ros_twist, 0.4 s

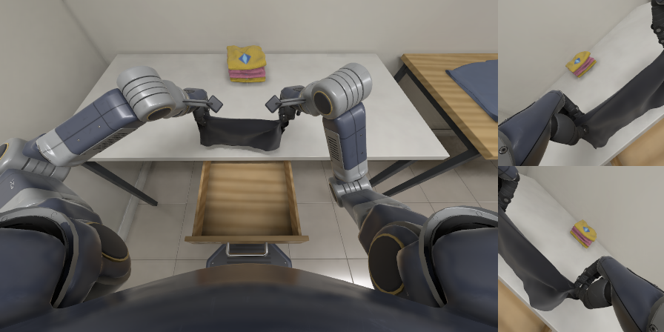R 479 -109 977, 13 2 -99, 97 20 14, 0, tips 16 44 123, 21 56 126, 5 53 125, -13 47 122, -27 49 109. L 478 135 972, 13 -2 -99, -98 14 -13, 0, tips 14 -36 125, 22 -49 125, 2 -47 125, -12 -47 121, -28 -86 110. Base. Head 0 60. Camera 100 0 1346, 50 0 -87, 0 -100 0

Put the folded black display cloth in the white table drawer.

right_twist: {linear: {x: 0.016, y: -0.003, z: -0.051}, angular: {x: 0.02, y: 0.02, z: 0.02}}
right_gripper: {position: 0.001}
right_thumb: {thumb_x: 0.000, thumb_y: 0.000, thumb_z: 0.000}
right_index: {index_x: 0.000, index_y: 0.000, index_z: 0.000}
right_middle: {middle_x: 0.000, middle_y: 0.000, middle_z: 0.000}
right_ring: {ring_x: 0.000, ring_y: 0.000, ring_z: 0.000}
right_little: {little_x: 0.000, little_y: 0.000, little_z: 0.000}
left_twist: {linear: {x: 0.011, y: 0.002, z: -0.072}, angular: {x: 0.02, y: 0.07, z: 0.03}}
left_gripper: {position: 0.000}
left_thumb: {thumb_x: 0.000, thumb_y: 0.000, thumb_z: 0.000}
left_index: {index_x: 0.000, index_y: 0.000, index_z: 0.000}
left_middle: {middle_x: 0.000, middle_y: 0.000, middle_z: 0.000}
left_ring: {ring_x: 0.000, ring_y: 0.000, ring_z: 0.000}
left_little: {little_x: 0.000, little_y: 0.000, little_z: 0.000}
cmd_vel: {linear: {x: 0.000, y: 0.000}, angular: {z: 0.000}}
head: {pan: 0.00, tilt: 0.00}
